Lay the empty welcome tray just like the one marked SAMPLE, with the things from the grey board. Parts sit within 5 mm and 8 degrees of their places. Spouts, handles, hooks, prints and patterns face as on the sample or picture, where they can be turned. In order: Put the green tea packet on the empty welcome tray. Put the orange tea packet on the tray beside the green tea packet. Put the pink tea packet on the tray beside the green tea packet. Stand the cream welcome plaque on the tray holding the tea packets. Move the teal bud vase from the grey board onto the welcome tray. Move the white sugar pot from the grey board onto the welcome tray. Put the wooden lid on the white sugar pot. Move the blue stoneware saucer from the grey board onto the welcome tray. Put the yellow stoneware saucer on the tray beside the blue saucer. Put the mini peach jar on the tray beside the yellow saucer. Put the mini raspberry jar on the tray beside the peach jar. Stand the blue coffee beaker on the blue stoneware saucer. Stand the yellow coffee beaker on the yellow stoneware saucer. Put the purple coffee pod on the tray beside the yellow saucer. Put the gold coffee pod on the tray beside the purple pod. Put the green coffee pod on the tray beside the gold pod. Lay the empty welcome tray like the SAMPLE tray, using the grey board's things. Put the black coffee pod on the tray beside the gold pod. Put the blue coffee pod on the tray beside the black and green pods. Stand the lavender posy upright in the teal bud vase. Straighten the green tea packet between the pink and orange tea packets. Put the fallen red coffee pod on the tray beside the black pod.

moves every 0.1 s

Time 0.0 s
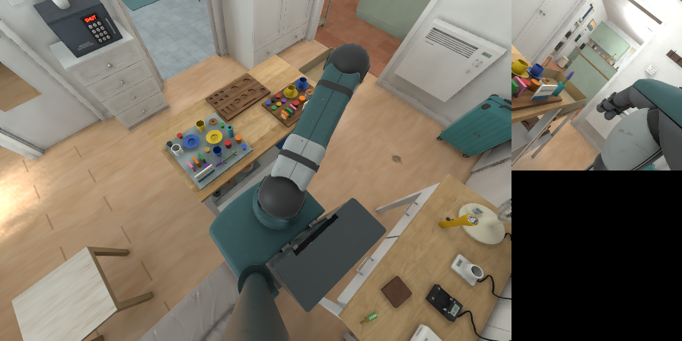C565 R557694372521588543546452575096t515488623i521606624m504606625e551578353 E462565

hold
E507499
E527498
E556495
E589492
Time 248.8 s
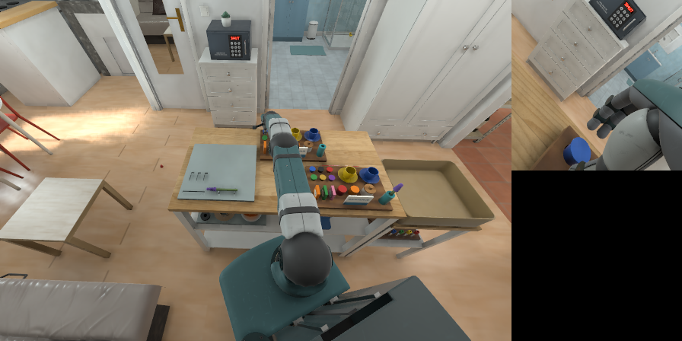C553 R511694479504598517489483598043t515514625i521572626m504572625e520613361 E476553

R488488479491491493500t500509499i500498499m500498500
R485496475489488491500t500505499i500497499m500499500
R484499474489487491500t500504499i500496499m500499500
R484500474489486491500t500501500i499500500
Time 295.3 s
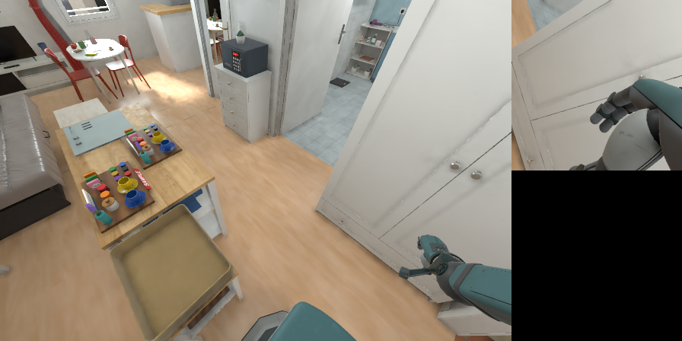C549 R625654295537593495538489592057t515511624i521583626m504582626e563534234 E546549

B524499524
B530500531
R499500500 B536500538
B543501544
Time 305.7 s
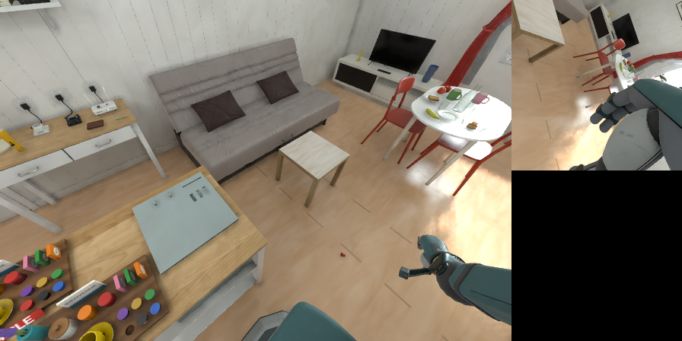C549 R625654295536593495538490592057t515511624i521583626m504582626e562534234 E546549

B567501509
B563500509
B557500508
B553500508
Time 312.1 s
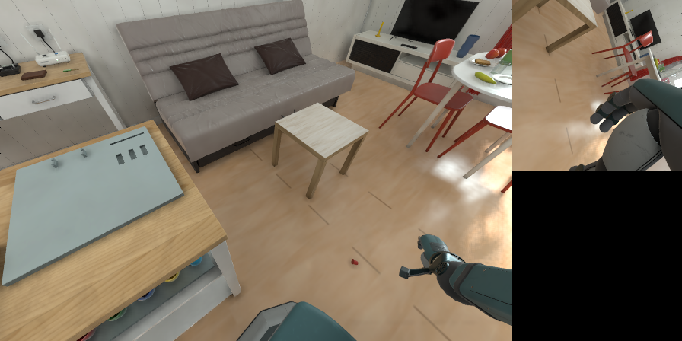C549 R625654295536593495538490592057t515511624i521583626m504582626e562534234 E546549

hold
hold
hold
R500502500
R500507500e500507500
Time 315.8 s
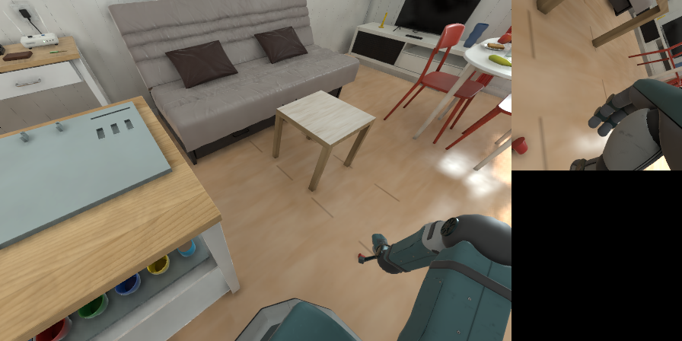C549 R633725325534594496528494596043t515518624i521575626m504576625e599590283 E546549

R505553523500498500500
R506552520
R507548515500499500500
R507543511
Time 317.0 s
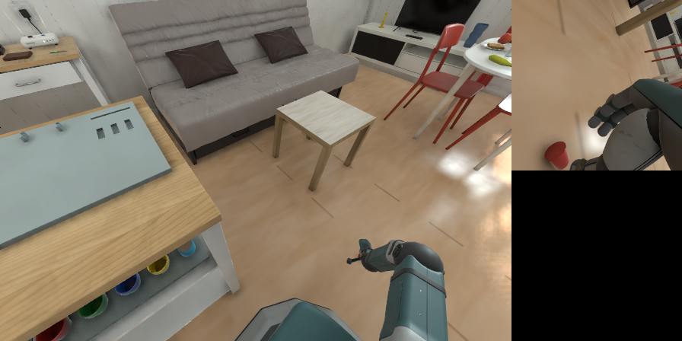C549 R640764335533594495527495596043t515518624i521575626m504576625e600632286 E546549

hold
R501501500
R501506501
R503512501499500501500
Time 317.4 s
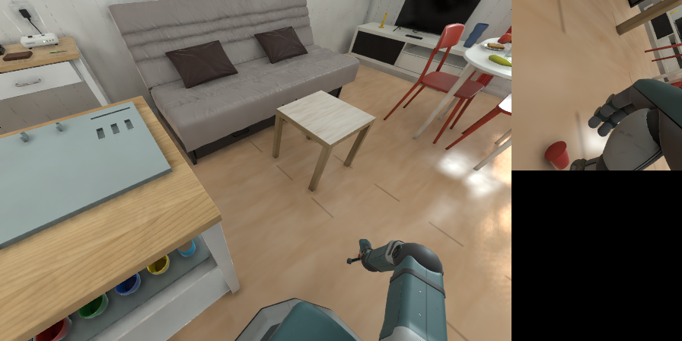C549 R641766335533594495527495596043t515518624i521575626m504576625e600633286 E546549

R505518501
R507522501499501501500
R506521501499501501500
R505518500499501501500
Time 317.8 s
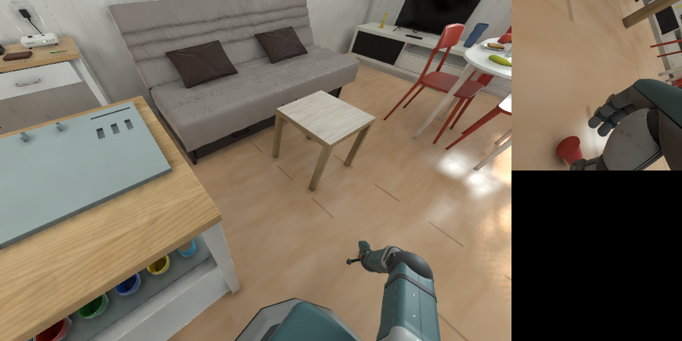C549 R643774336531595493529498596043t515518624i521575626m504576625e600642283 E546549

R504516500
R503516499
R503514499
R503512499
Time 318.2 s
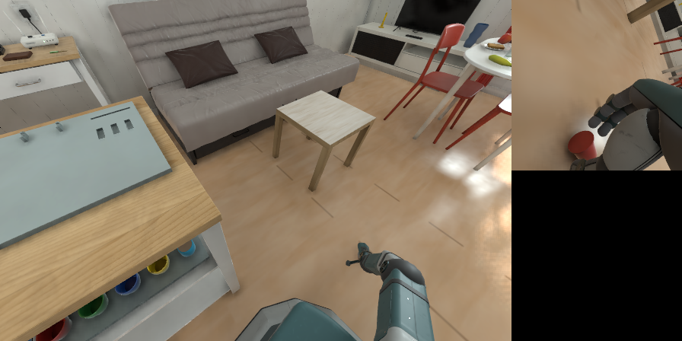C549 R644780335531595492529498596043t515518624i521575626m504576625e598650281 E546549

hold
hold
R500500500
Rt500505500i500494500m500495500
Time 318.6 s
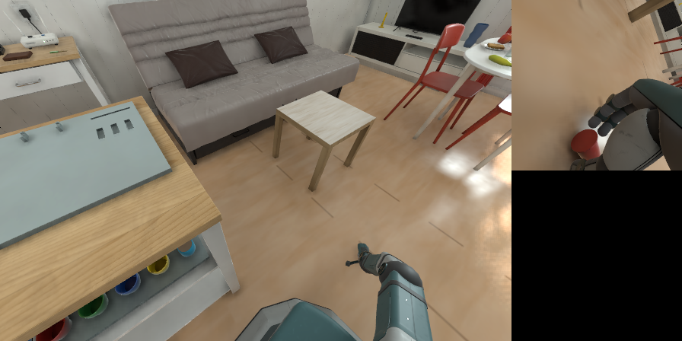C549 R645781335531595492529498596043t515518624i521575626m504576625e598652280 E546549

hold
Ri500494500m500494500
Rt500504500i500494500m500494500
Rt500504500i500494500m500494500
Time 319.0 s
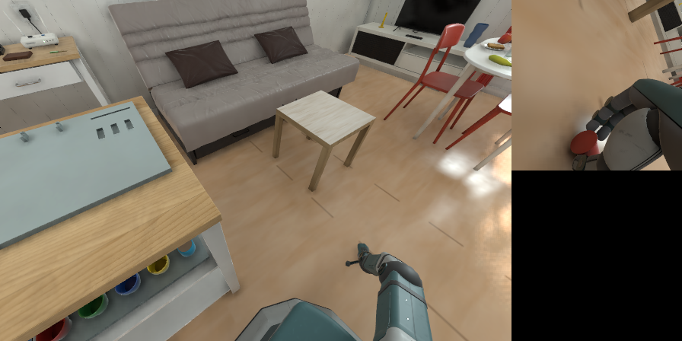C549 R645781335531595492529498596029t515523625i521567626m504568626e598652280 E546549

Rt500505500i500494500m500494500
Rt499500500i500499500m500494500
Ri500499499m500494500
Rm500494500
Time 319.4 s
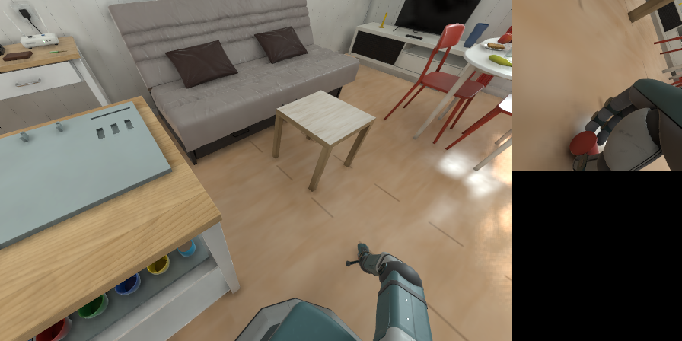C549 R645781335531595492529498596026t515523625i521566626m504561626e598652280 E546549

Rm500494499
Rt501505499i500498499m500499499
Rt501508498i499496499
Rt501508499
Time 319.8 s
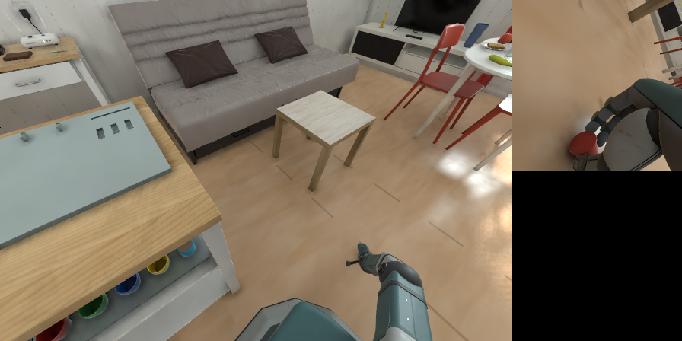C549 R645781335531595492529498596023t515524624i521565625m504560625e598652280 E546549

Rt500506499m501499500
hold
Rm500498499
hold
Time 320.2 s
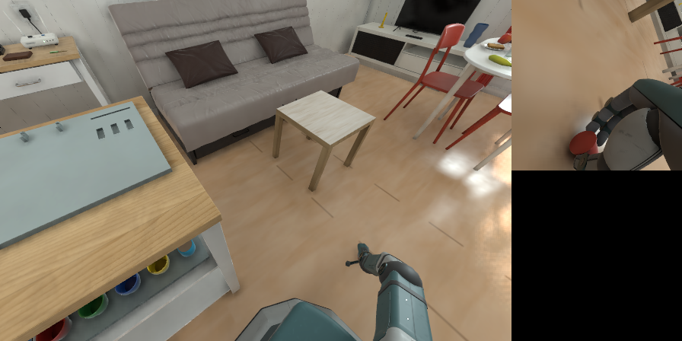C549 R645781335531595492529498596023t515525624i521565625m504560626e598652280 E546549

hold
hold
R500500501
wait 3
R500495500
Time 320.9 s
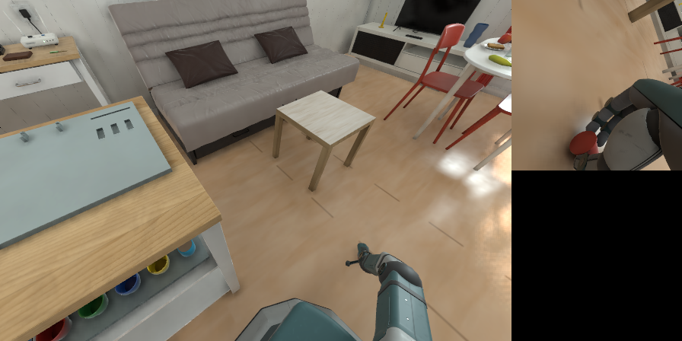C549 R645781335531595492529498596023t515524624i521565625m504560625e598652280 E546549

R500489500
R501480500
R500476500
R500478500
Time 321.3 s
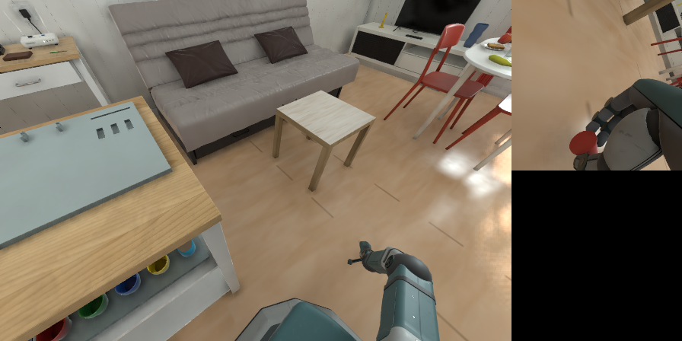C549 R645773335532595493529498596023t515524624i521565625m504560625e600644282 E546549

R500484500
R501491500
hold
R500500499
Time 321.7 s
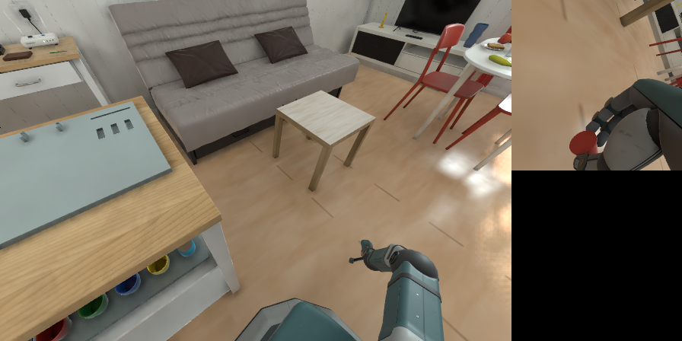C549 R645770335531595492529498596023t515524624i521565625m504560625e601639283 E546549

hold
R500499500
R500492500501501500500
R500486500501502501500
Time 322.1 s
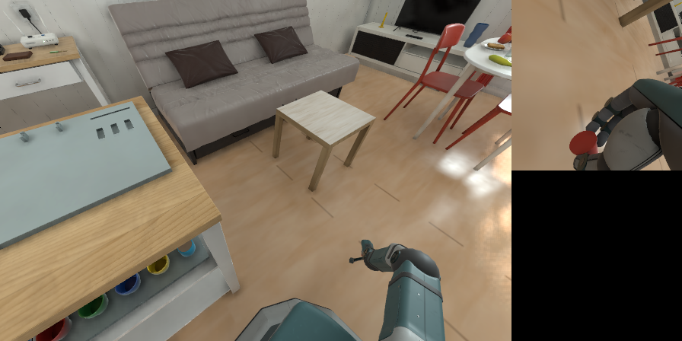C549 R645768335531595493530497595023t515524624i521565625m504560625e601638284 E546549

R501486500504505502500
R502491499506509504500
R502496498509512506500
R502498498511514506500
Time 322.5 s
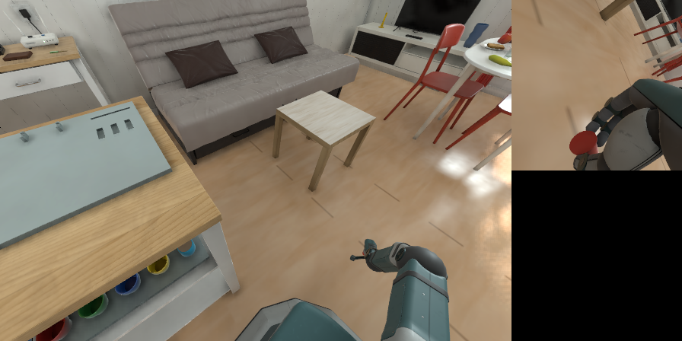C549 R645765335524597499543491590023t515525624i521565625m504560625e602634284 E546549

R502501497512514507500t499506499i501496499m500499500
R502501497512514507500
R502501497512514507500
R502501497513514507500
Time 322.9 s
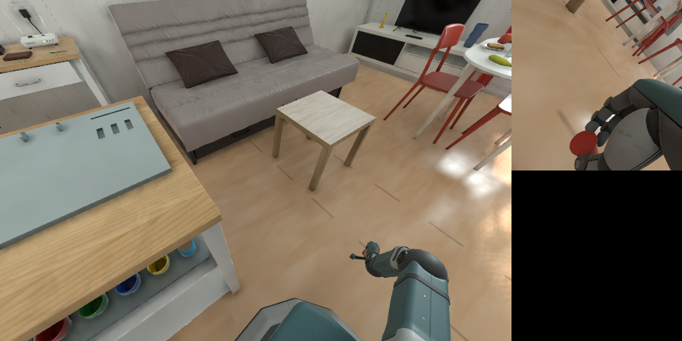C549 R645765335516598511561481577023t513525624i522565625m504560625e603635282 E546549

R502502497513514507500
R502502496513513507500
R502501497513513507500
R502501497513513508500
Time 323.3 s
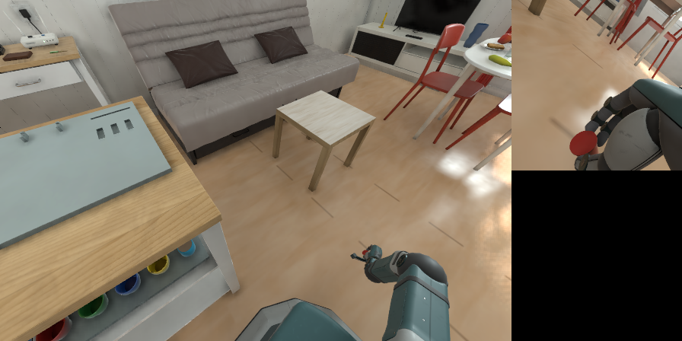C549 R646766334509596527576476560023t513525624i522565625m504560625e604638281 E546549

R501502497513513508500
R501502496514512508500t502505499i499496499
R502502497514512507500
R502502497514512508500
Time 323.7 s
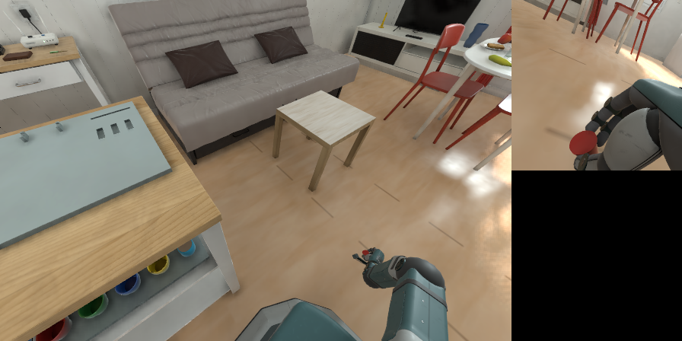C549 R646766333505590544588475541023t514525624i521565625m504560625e604642279 E546549

R502503496514512508500
R502502496514511508500
R501503496514511508500
R501502497515511508500
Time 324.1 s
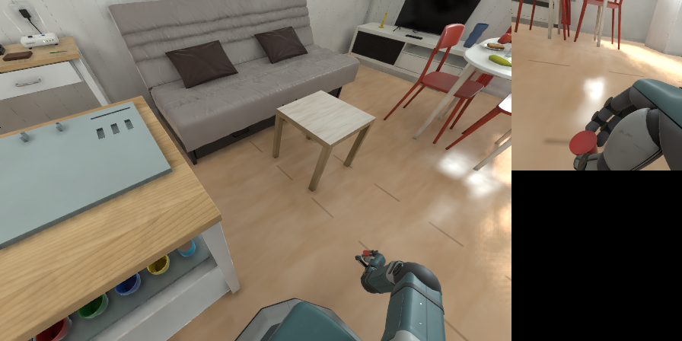C549 R647767333503579561596480521023t515525624i521565625m504560625e604646277 E546549

R501503497515510508500
R501503497515510508500
R501505497515510509500
R501507497516510509500
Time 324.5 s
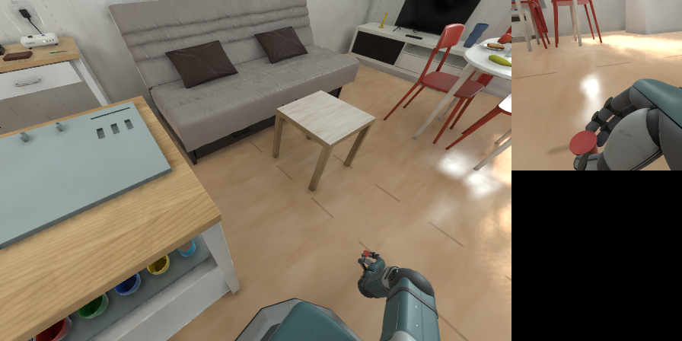C549 R647768332504565576599489504023t515525624i521565625m504560625e603653275 E546549

R501514497515509508500
R501520497513507507500
R500517498508504505500
R500508499503502502500
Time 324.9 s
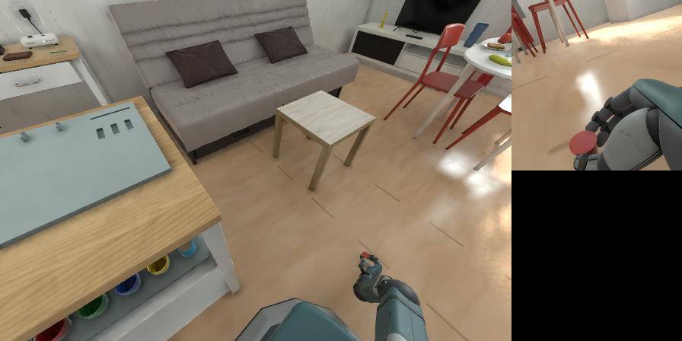C549 R647774332505553585600498495023t515525624i521565625m504560625e598664270 E546549

hold
R501500499
hold
hold
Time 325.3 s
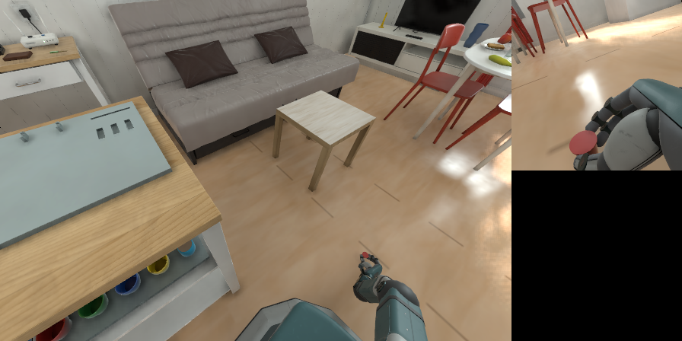C549 R647774332506553585600498495023t515525624i521565625m504560625e598665270 E546549

R496502495498500502500
R492504490496500504500
R489506488495500505500
R489508488495500505500
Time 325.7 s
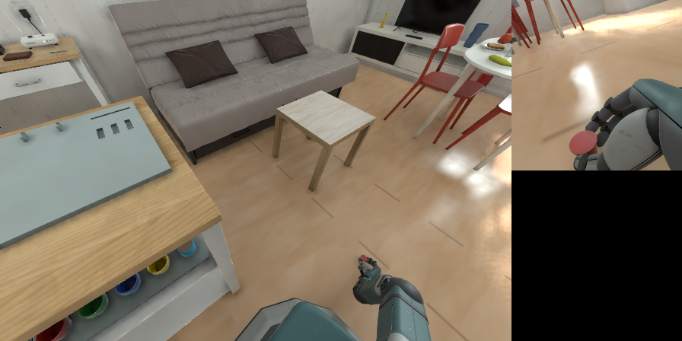C549 R644776328503558582600503494023t515525624i521565625m504560625e600662271 E546549

R491509491496500504500
R495510495
R498510498499500501500
R500509500
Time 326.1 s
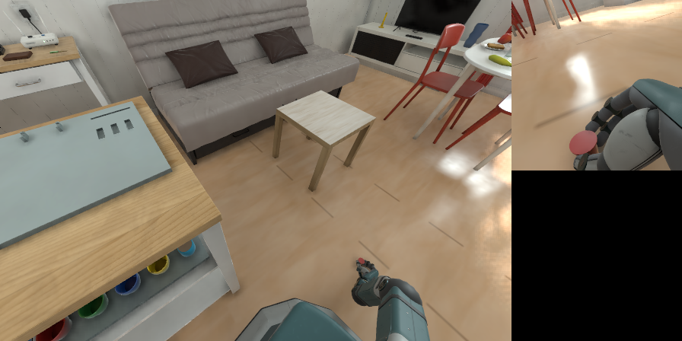C549 R642780326501560580600506494023t515525624i521565625m504560625e599663270 E546549

R500505500
hold
R500500500
hold
Rt500504500i500497500
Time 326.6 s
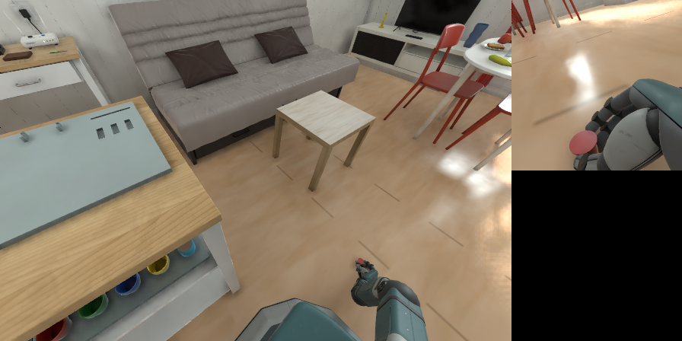C549 R642781326501560580600506494023t515525624i521565625m504560625e599665270 E546549

Rt500501500i500499500m500499500
Rt500499500i500501500m500501500
Rt500497500i500503500m500504500
Rt500495500i500505500m500506500
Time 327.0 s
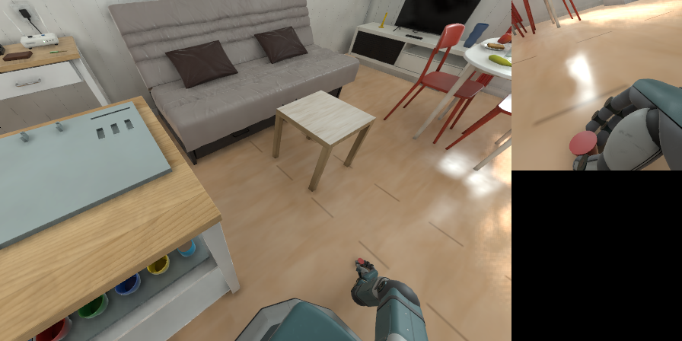C549 R642781326501560580600506494027t514522625i521567626m504562625e599665270 E546549

Rt501489500i500512500m500517500
Rt501494500i500509500
hold
Ri500502500
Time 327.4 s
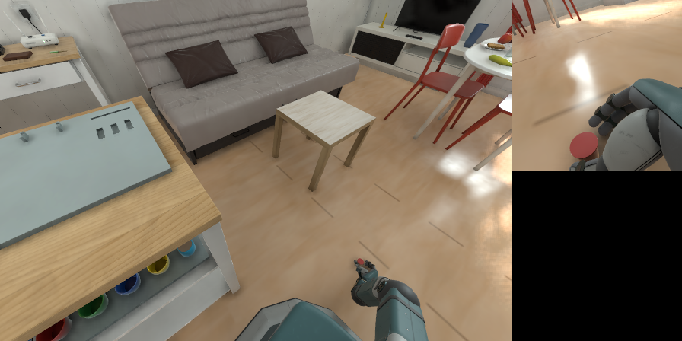C549 R642781326501560580600506494047t515515625i521577626m504578625e599665270 E546549

hold
R500499499
R500495494500501500500
R500490489
R500483489498500500500
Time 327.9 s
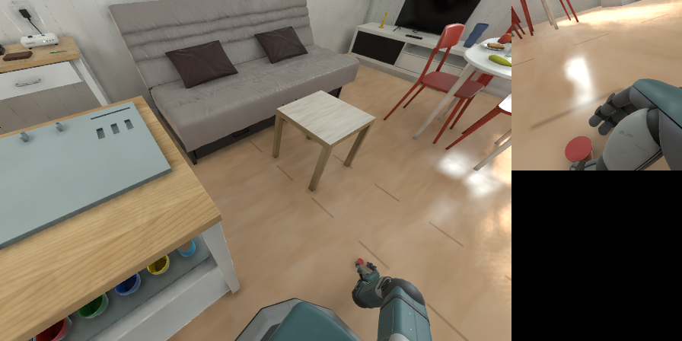C549 R642778323502560580600506493047t515515625i521578626m504578625e600662270 E546549

R500479491495499499500
R500481497492496497500
R499488502489493496500
R499494505487490495500
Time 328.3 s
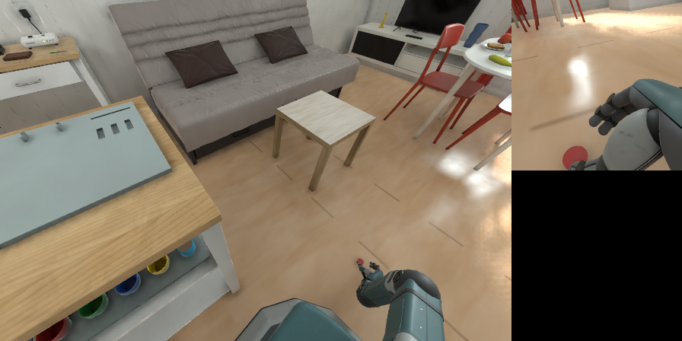C549 R642772322500570572600501499047t515515625i521578626m504578625e605651274 E546549

R500497506486489494500
R499499506486488493500
R499500506486488493500t500505500i500495500m501496500
R499500506486488494500t500505499i500497499m501498499
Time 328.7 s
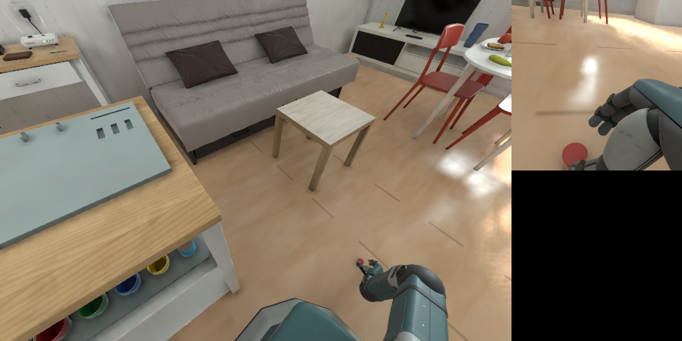C549 R642772323497583556598493517043t515517625i521576626m504576625e606646276 E546549

R499499507487488494500t500504500i500496500m500496500
R499499506487487494500t500504500i500498500m500499500
R499500506487487494500t500501500i500499500m500498500
R499500506487487494500t500504500i500498500
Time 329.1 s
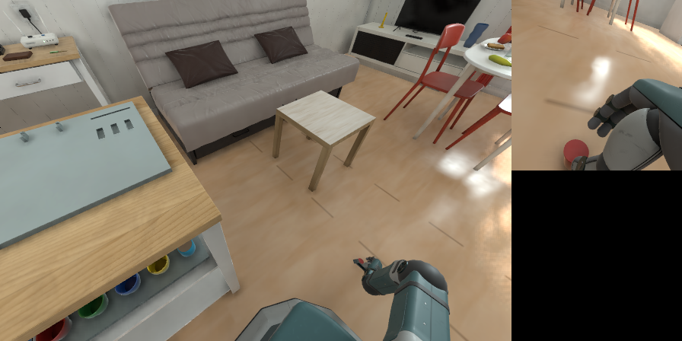C549 R641773325495592539593490536037t515521624i521573625m504574625e605643277 E546549

R499500506487486494500t500499500i500501500m500499500
R499499506487486494500i500501500
R499500506488486494500i500501500
R499500506488486495500
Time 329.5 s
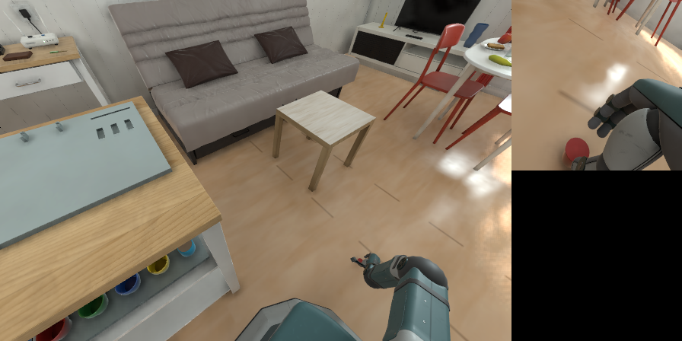C549 R641773326497598522583490555038t515521625i521574625m504573625e605640279 E546549

R499501506488486495500
R498500506489486495500
R498500505490487495500
R499500504493490496500
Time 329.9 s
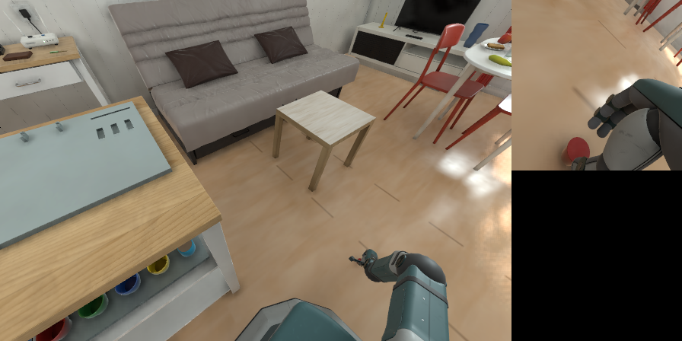C549 R641773328502600506570494571038t515520625i521574625m504573625e604639281 E546549

R499500503495493498500
R499501501497496499500
hold
R500500500
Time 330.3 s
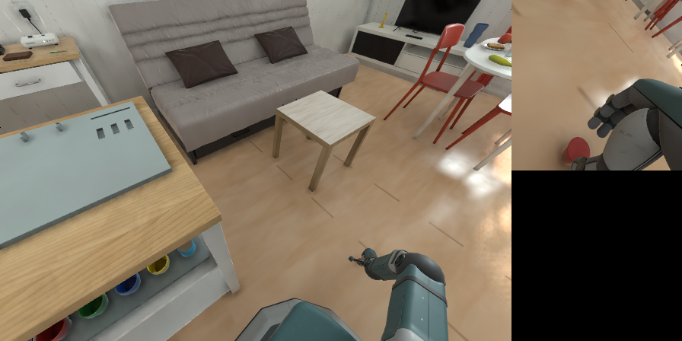C549 R641773328503600503567496575038t515520625i521574625m504573625e603639281 E546549

hold
hold
hold
R500508500
R500515500
